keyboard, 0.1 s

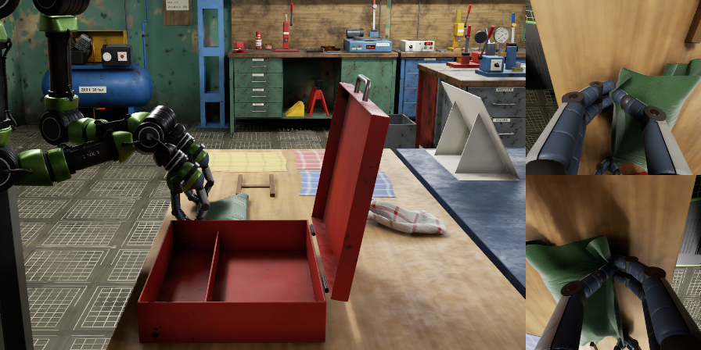R -173 523 1447, 15 99 0, -99 15 2, 0, tips 0 -5 146, 12 7 148, -12 5 146. L -178 522 1649, 15 99 0, 99 -15 -2, 0, tips 0 6 146, 12 -6 148, -12 -5 147. Base. Camera 545, 0 27 96, 100 0 0

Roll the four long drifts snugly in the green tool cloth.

-
